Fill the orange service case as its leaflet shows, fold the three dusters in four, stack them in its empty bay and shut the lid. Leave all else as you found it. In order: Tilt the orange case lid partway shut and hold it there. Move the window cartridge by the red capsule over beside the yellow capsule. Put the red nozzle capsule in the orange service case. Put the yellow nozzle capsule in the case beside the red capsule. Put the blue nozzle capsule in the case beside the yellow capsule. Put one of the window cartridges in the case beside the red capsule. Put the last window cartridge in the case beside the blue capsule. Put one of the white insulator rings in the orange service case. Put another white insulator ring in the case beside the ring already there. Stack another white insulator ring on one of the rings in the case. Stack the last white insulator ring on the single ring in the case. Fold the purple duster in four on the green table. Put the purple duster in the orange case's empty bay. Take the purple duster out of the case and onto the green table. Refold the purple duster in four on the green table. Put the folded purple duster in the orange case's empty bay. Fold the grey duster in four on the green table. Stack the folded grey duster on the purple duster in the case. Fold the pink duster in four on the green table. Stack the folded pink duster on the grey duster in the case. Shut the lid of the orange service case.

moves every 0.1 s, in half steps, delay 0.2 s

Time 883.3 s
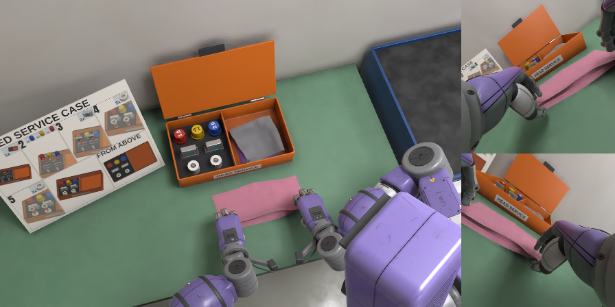C566 R546813347492595530477470592027t515526624i521568625m504568625r487568622e614758355 L499813335493595530523531408026t515474624i521433625m504432625r488432622e451759250

R500476500 L500476500
hold
hold
hold
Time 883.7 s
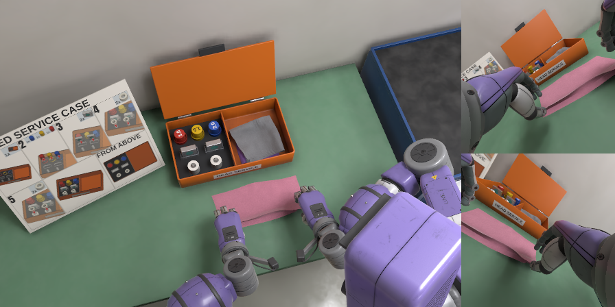C566 R546808347492595529477470592027t515526624i521568625m504568625r487568622e614756356 L499808335493595530523531408026t515474624i521433625m504432625r488432622e450757250

R516496508500494500500 L504500509496514501500t500506500i500494500m500495500r500494500
R534490517499488498500 L508498519491526501500t500512500i500489500m500489500r500489500
R544486520499484498500e572458505 L509496523491532501500t500516500i500484500m500484500r500488500
R544486520499484498500e577456502 L509496523490532500500t500518500i500483500m500483500r500486500
R541488520500484500500e580456495 L508498521490532500500m500488500r500487500
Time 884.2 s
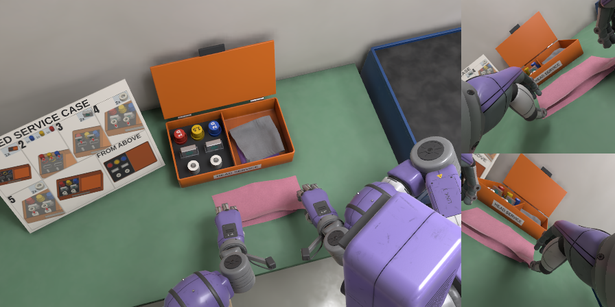C566 R551806349492595529471470591027t515526624i521568625m504568625r487568622e624751356 L500808338496596527511528405041t515481624i521425625m504425625r488424622e449754251

R539488521498484501500e582458488 L508498521490532500500
R541488523497482500500e585458482 L508496521493532500500i500498500
R542490524497480500500e589458474 L509498520493532500500
R537492525497480500500 L511498519491532501500
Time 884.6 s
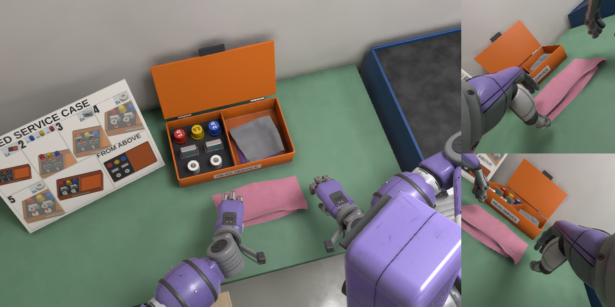C566 R561804354488596526459471586027t515526624i521568625m504568625r487568622e641742354 L502808343501598520485520403071t515496624i521410625m504410625r488410622e448749254

R536492526499480498500 L512498521491532501500
R533494526499480498500 L513500518493532500500
R533494526497478500500 L514500517494534502500
R533494526496478498500 L515502514495534503500
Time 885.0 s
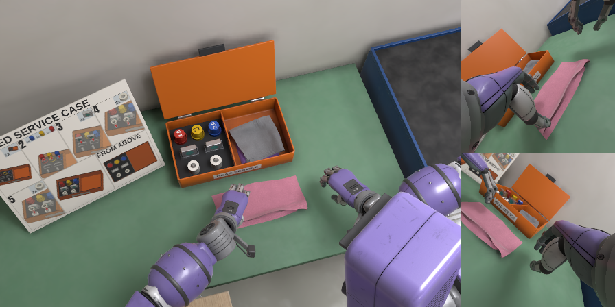C566 R567802359486596524447472580027t515526624i521568625m504568625r487568622e657735346 L505807346504599514465515407071t515497624i521410625m504410625r488410622e448745261

R532494524497480500500e559486451 L516502513495532503500
R519496516498488501500e534498469 L517504510495532503500e506476540
L518504512495532503500
L517504510495532503500
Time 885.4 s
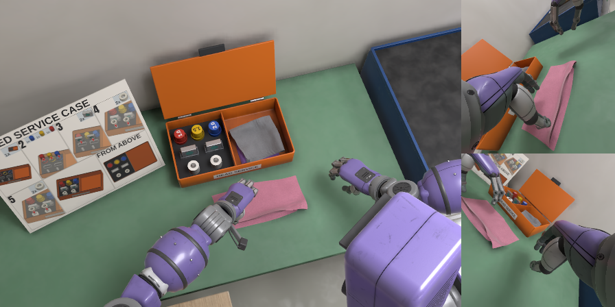C566 R574801364483597519436474572027t515526624i521568625m504568625r487568622e668732337 L508808349505599509444510418071t515497624i521410625m504410625r488410622e449740269

L518504512495534503500
L517506510495534503500
L520506511497534502500
L519506509497532502500
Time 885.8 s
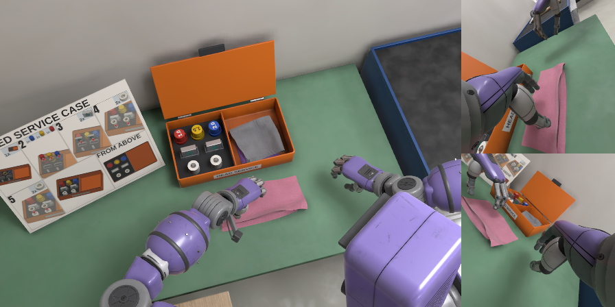C566 R574801364483597519435474572027t515526624i521568625m504568625r487568622e668732337 L512809351504600505425506434071t515497624i521410625m504410625r488410622e452739277

L520506511498534504500
L517510510498534504500
L516514508497534502500e524510537
L513520505497532502500
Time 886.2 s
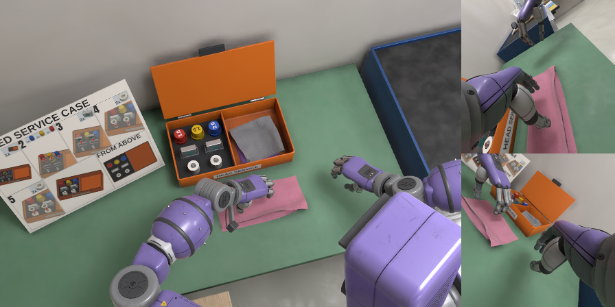C566 R574801364483597519435474572027t515526624i521568625m504568625r487568622e668732337 L516810353502600502410503457071t515497624i521410625m504410625r488410622e456742284

L512522504500530503500
L507518500500520503500
hold
hold
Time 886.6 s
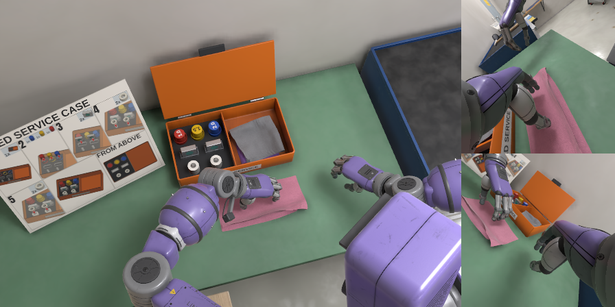C566 R574801364483597519435474572027t515526624i521568625m504568625r487568622e668732337 L519814354501600500403501475071t515497624i521410625m504410625r488410622e460745290

hold
L498510501
L500522503
L501524502
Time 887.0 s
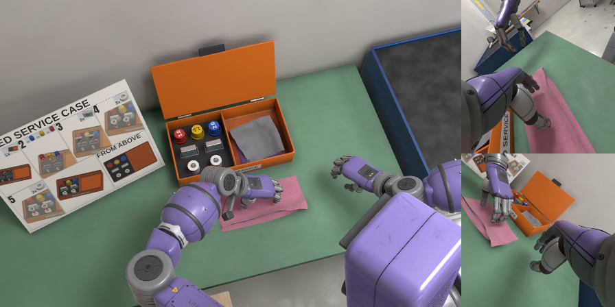C566 R574801364483597519435474572027t515526624i521568625m504568625r487568622e668732337 L518815354500600500403501476071t515497624i521410625m504410625r488410622e460745290

L500518500
L498512501
L500510500
L500508500
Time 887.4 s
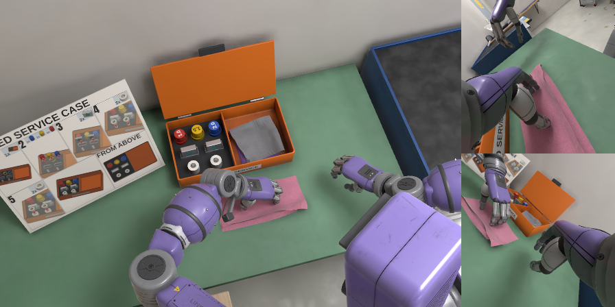C566 R574801364483597519435474572027t515526624i521568625m504568625r487568622e668732337 L518819354500600500403500476071t515497624i521410625m504410625r488410622e461748290

L500506500
hold
Lm500499501
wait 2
L497504500t500494500i500505500m500506500r500505500
L494504499t500489500i500511500m500510500r500510500
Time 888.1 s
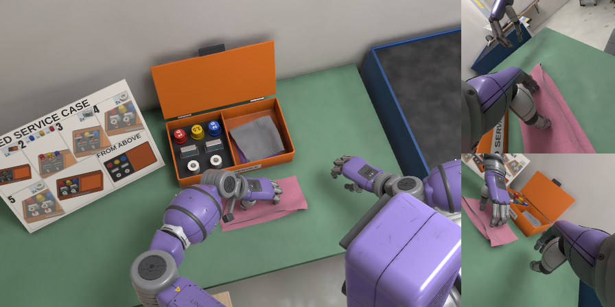C566 R574801364483597519435474572027t515526624i521568625m504568625r487568622e668732337 L518820354501600500403501476072t515497624i521410625m504411625r488410622e461748290

L493504497t500495500i500502500m500502500r500506500
L493506497t500491500i500503500m500502500r500505500
L493506497t500488500i500505500m500503500r500504500
L493506497
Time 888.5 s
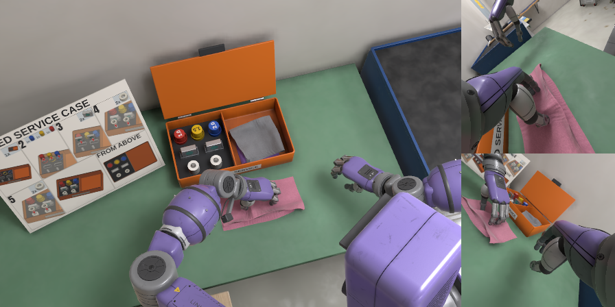C566 R574801364483597519435474572027t515526624i521568625m504568625r487568622e668732337 L517820354501600500403501476058t515489624i521416625m504416625r488418622e461748290

L493506497i500506500m500504500r500504500
L493506497t501492499i500506500m500505500r500505500
L493506497t501495499r500506500
L493506497t501498500m500504500r500505500
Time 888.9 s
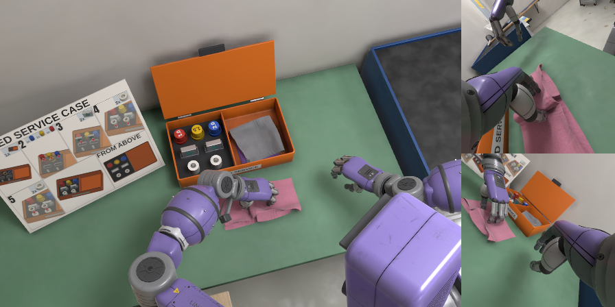C566 R574801364483597519435474572027t515526624i521568625m504568625r487568622e668732337 L516820354501600500403501476044t515480624i521422626m504421625r488423622e461748289

Li500503500m500504500r500505500
hold
Lt500501500r500503500
Li500502500m500502500
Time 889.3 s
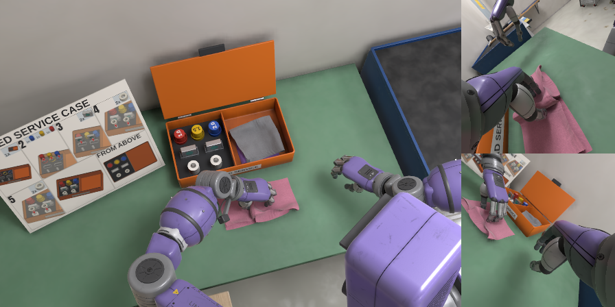C566 R574801364483597519435474572027t515526624i521568625m504568625r487568622e668732337 L516820354501600500403501476037t515477624i521425626m504426625r488429622e460748289

Lt500499500i500503500r500502500
L496506498t500495499i500506499m500503499
L493506497500500500500t500492499i500507499m500503500
L490506497m500503500r500501500
Lt501494499i500505499m500503500r500502500
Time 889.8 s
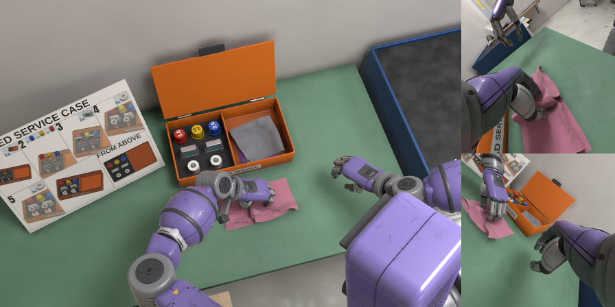C566 R574801364483597519435474572027t515526624i521568625m504568625r487568622e668732337 L515820353501600500403501476030t515474623i521428625m504429625r488432622e460748288

L493504497t501495499i500504499r500503500
L493504497i500504500m500503500
L493504497i500503500
L493504497t500498500i500503500m500503500r500502500
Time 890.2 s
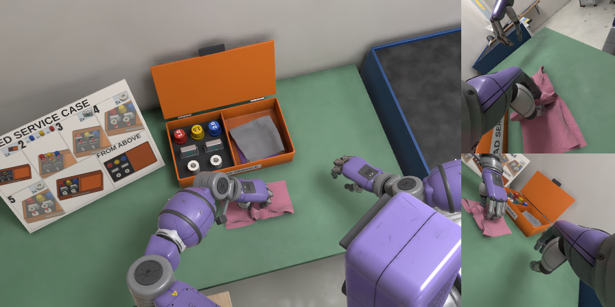C566 R574801364483597519435474572027t515526624i521568625m504568625r487568622e668732337 L514820353501600501403502476019t516467622i521434624m504432624r488435622e460748288

Lt500498500i500503500
Lr500502500
L497504500t500501501i500501500m500501500r500502500
Lt499502501r500502500
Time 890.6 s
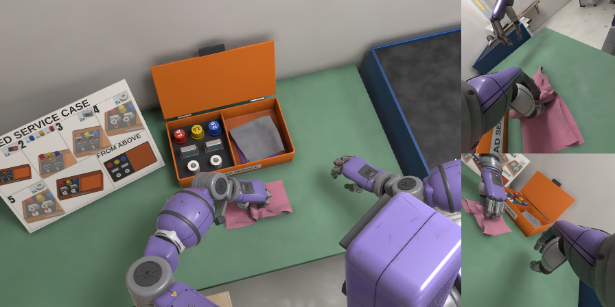C566 R574801364483597519435474572027t515526624i521568625m504568625r487568622e668732337 L514820353501600501403502476015t516466622i521436624m504434624r488437622e459748287

Lt499503501i500499500
Lt499503501r500501500
Lt500503501i500499501m500500501
Lt500503501
Lt500503501r500501500
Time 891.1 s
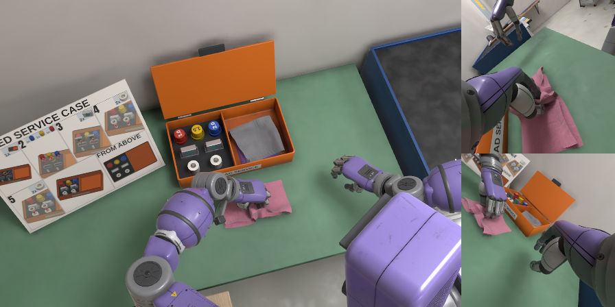C566 R574801364483597519435474572027t515526624i521568625m504568625r487568622e668732337 L514820353501600501403501476018t515469624i521436625m504435625r488439622e459748287

Lm500501500
Lr500502500
Lt500501500i501500500
Lt500496499i500502499m500502499
L496506498t501492498i500504499m500503499
hold
L496504498
L494504499i500502500m500501500
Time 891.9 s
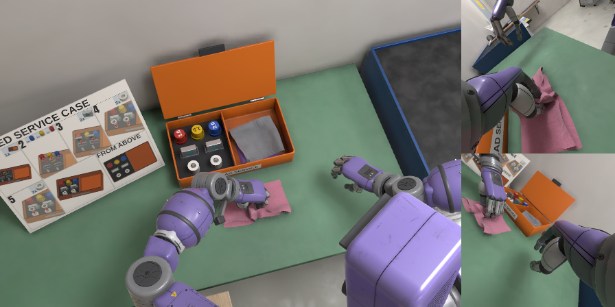C566 R574801364483597519435474572027t515526624i521568625m504568625r487568622e668732337 L513820353501600501403501476010t516463622i521439624m504438624r488441622e459748287

Lt500498500i500502500m500501500
L496504498r500501500
L496504498t500498500i500502500m500502500
L496504498500500500500r500502500
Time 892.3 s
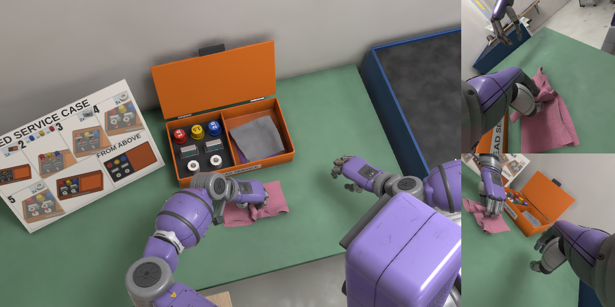C566 R574801364483597519435474572027t515526624i521568625m504568625r487568622e668732337 L512820353501600501403501476006t516461622i521440624m504439624r488441622e459748287

L496504498t500498500i500503500m500502500
L496504498m500502500r500502500
L496504498t500498499i500503499
Lt500497499i500503499m500502500r500502500
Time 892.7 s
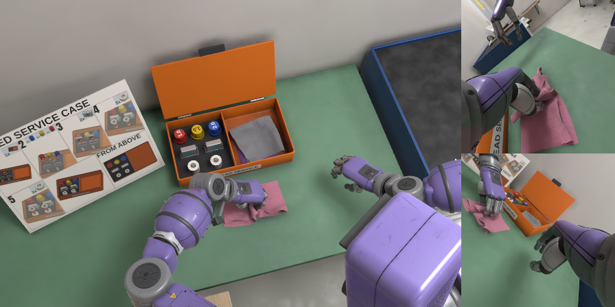C566 R574801364483597519435474572027t515526624i521568625m504568625r487568622e668732337 L512820353502600501403502476004t516460622i521442624m504441624r488443622e459748286

L497504500
hold
hold
Lm500501500
Lt500497499i500503499
Lt501493497i499506498m500503499
Lt501492497
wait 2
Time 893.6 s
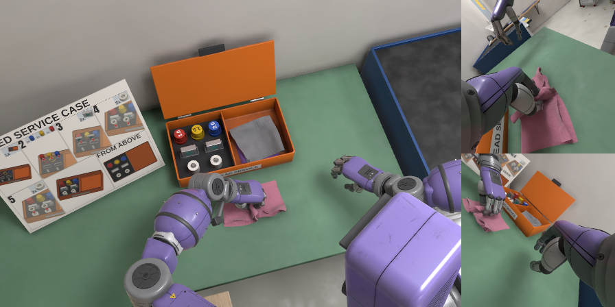C566 R574801364483597519435474572027t515526624i521568625m504568625r487568622e668732337 L512820352501600501403502476000t516458622i520443624m504443624r488445622e459748286

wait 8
L499502498t501492497
L499500498t501491497i500506498
L498498501
L498496501r500501500
L500494500t501491497i500507498m500503499
L500492500
L500490500r500501499
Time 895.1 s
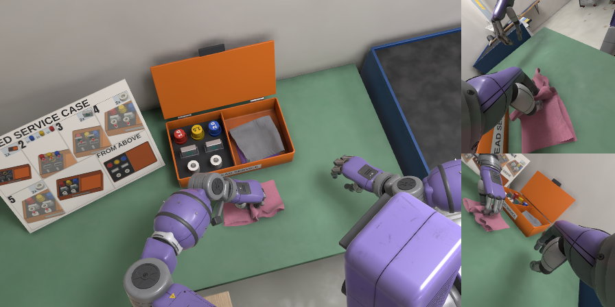C566 R574801364483597519435474572027t515526624i521568625m504568625r487568622e668732337 L512819352501600501403501476000t516458622i521443624m504443624r488445622e459748286

L500488500i500508498r500502499e497488502
L500486500m500504499
L500482500t501490496
L500478500t501489496i499508497
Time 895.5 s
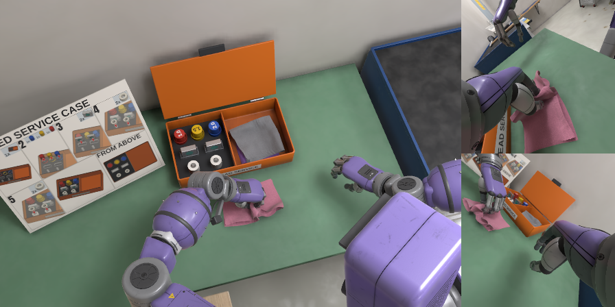C566 R574801364483597519435474572027t515526624i521568625m504568625r487568622e668732337 L512817352501600500403501476000t516458622i521443625m504444624r488446621e458746286

L501476502r500501500
L503476500499500498500
L503474500m500504498
L503472500r500501500
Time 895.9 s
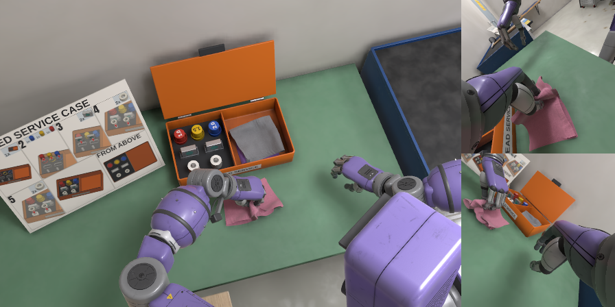C566 R574801364483597519435474572027t515526624i521568625m504568625r487568622e668732337 L512811352502600500403502476000t516458622i521443625m504444625r488447622e457744286

L503470500
L500468500
L500468500
L501466502e496478501
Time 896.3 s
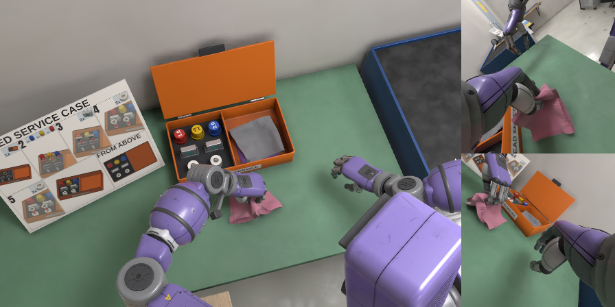C566 R574801364483597519435474572027t515526624i521568625m504568625r487568622e668732337 L512806352502600500403502476000t516458622i521443625m504444625r488447622e456741285

L503468500e496478498
L503468500e497482500
L503466500
L503468500
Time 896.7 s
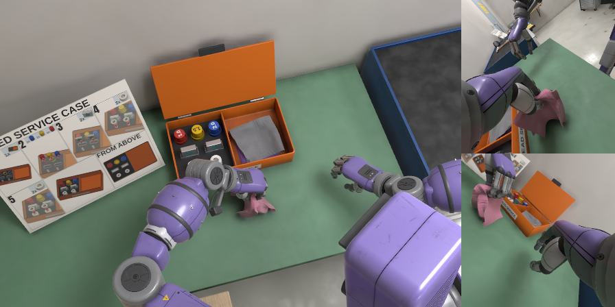C566 R574801364483597519435474572027t515526624i521568625m504568625r487568622e668732337 L513799353502600500403502476000t516458622i521443625m504444625r488447622e456737285

L503470500
L500482500
L500494500
hold
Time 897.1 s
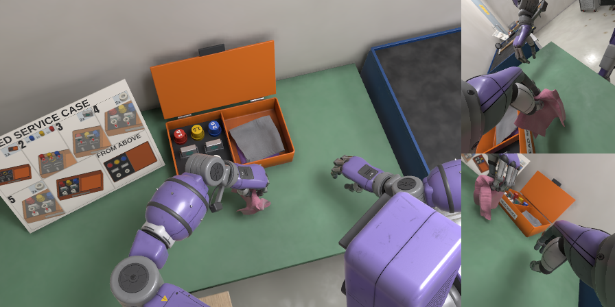C566 R574801364483597519435474572027t515526624i521568625m504568625r487568622e668732337 L513793353502600500403502476000t516458622i521443625m504444625r488447622e455735285

hold
hold
hold
hold
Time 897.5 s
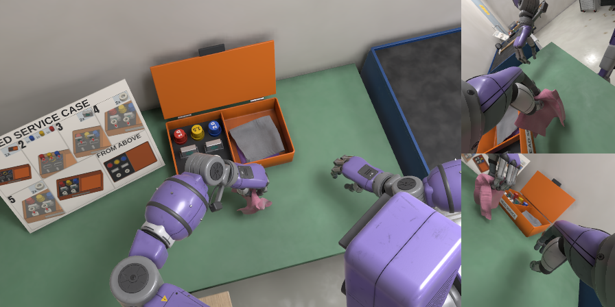C566 R574801364483597519435474572027t515526624i521568625m504568625r487568622e668732337 L513793353502600500403502476000t516458622i521443625m504444625r488447622e455735285

hold
hold
hold
hold
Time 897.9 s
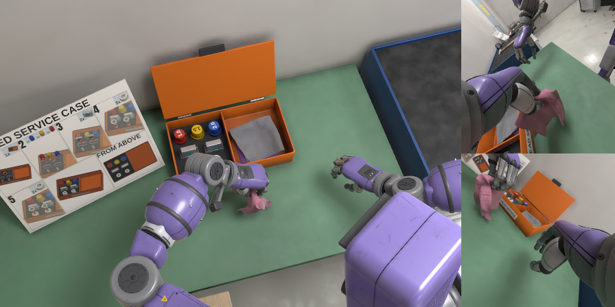C566 R574801364483597519435474572027t515526624i521568625m504568625r487568622e668732337 L513793353502600500403502476000t516458622i521443625m504444625r488447622e455735285

hold
hold
hold
hold
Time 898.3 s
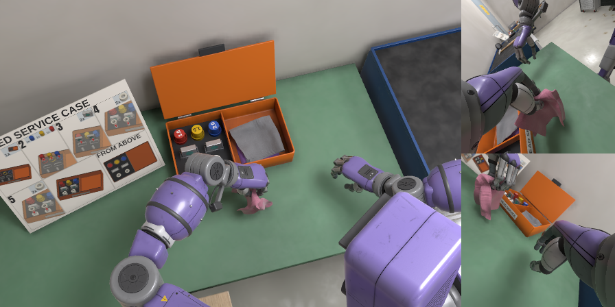C566 R574801364483597519435474572027t515526624i521568625m504568625r487568622e668732337 L513793353502600500403502476000t516458622i521443625m504444625r488447622e455735285

hold
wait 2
L506498505500488500500
L514494510500476500500
L517492510500470500500
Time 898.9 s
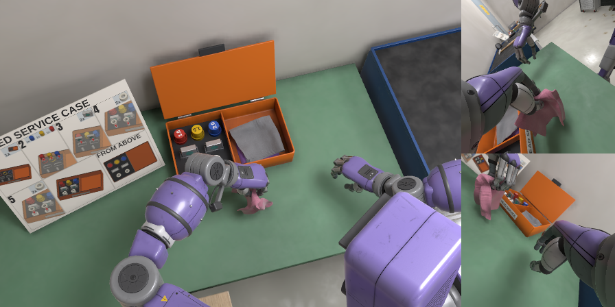C566 R574801364483597519435474572027t515526624i521568625m504568625r487568622e668732337 L513793353502600500403502475000t516458622i521443625m504444625r488447622e455735285

L516492508500470500500
L516492508500470500500e499480498
L515494511502470499500e500478500
L516494513503470500500
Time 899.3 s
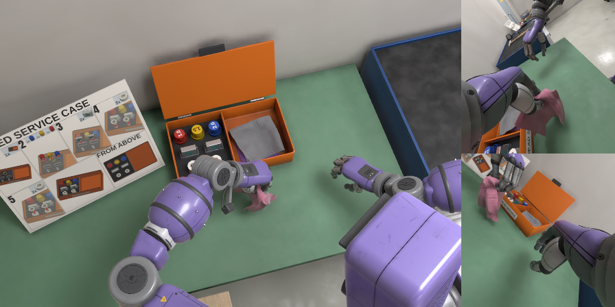C566 R574801364483597519435474572027t515526624i521568625m504568625r487568622e668732337 L516791355502600500411502455000t516458622i521443625m504444625r488447622e455732285

L516498513500470500500
L516496516500470500500
L514498517500470500500
L514498517500470500500
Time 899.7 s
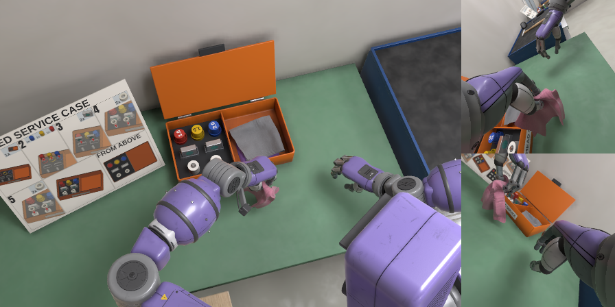C566 R574801364483597519435474572027t515526624i521568625m504568625r487568622e668732337 L520790358502600501423502436000t516458622i521443625m504444624r488447622e455728286

L513498518500470500500
L513500518500470500500
L514500520500470500500
L512500521500470500500e513496522
